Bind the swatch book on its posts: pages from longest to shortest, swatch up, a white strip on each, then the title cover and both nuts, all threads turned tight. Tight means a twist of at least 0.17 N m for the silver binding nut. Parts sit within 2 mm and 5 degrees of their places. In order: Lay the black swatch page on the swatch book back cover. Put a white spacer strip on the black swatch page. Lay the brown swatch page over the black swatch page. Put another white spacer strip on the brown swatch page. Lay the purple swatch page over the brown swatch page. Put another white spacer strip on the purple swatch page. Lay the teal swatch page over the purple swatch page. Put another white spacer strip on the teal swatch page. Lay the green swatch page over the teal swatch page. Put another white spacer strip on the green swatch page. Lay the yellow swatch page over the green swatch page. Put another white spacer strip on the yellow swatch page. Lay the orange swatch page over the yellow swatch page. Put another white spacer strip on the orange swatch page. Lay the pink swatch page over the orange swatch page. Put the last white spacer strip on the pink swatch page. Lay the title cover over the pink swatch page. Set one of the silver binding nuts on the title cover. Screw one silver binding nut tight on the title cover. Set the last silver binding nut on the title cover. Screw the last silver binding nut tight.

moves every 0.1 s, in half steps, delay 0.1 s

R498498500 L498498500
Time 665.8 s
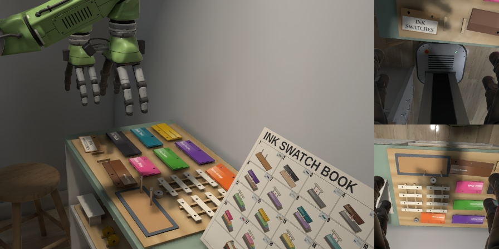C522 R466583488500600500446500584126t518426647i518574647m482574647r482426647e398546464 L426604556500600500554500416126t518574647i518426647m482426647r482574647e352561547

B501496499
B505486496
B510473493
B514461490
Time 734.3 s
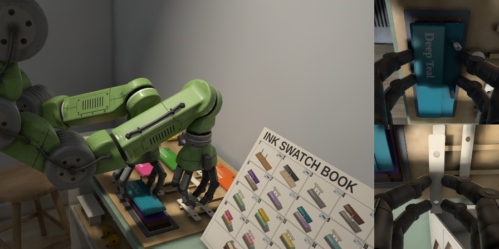C522 R511638473500600500588500548010t519487646i518513646m482512645r482486645e445599441 L477646489500600500588500547052t518534646i518465646m482465646r482534646e404599511

L498508500
L498502500
hold
hold
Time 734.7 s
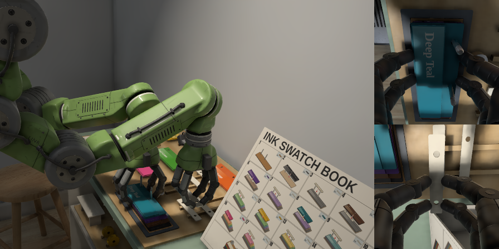C522 R511638473500600500588500548010t519487646i518513646m482512645r482486645e445599441 L477647489500600500588499547053t518534646i518465646m482465646r482534646e404600511

hold
Lt500493498i500510498m500511498r500490498
Lt500499500i500501500m500501500r500499500
Lt500501500i500499500m500499500r500501500
Rt500526485i500463476m500466479r500533481 Lt500501500i500499500m500498500r500501500
Lt500502500i500498500m500498500r500502500
Lt500503500i500498500m500498500r500502500
Lt500507500i500494500m500494500r500506500
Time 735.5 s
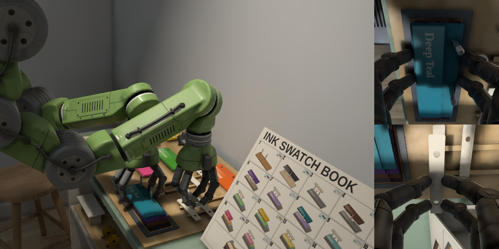C522 R511638473500600500588500548010t519487645i518513646m482512645r482486645e445599441 L477647489500600500588499547058t518537646i518462646m482462646r482537646e404600511

Lt500506500i500495500m500495500
hold
Lt500501500i500499500
L498492500
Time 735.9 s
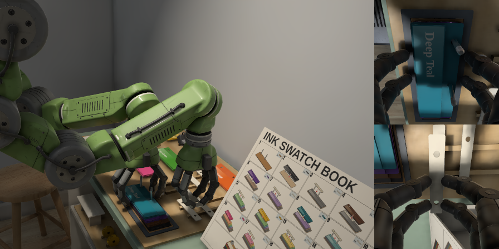C522 R511638473500600500588500548010t519487645i518513646m482512645r482486645e445599441 L477647489500600500588499547068t518542646i518458646m482458646r482542646e404600511

L498480500
L498460502
L498438504
L505436524
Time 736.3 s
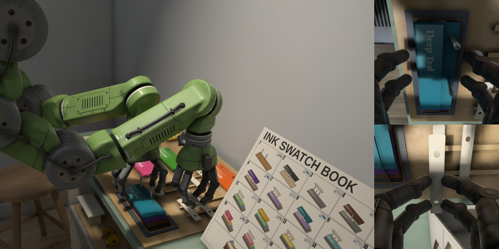C522 R511638473500600500588500548010t519487645i518513646m482512645r482486645e445599441 L477640489501600500588499547068t518542646i518458646m482458646r482542646e405597511

L514450559
R494496504 L520474591500498502500
R488492508 L524492605
R475486513 L528504609
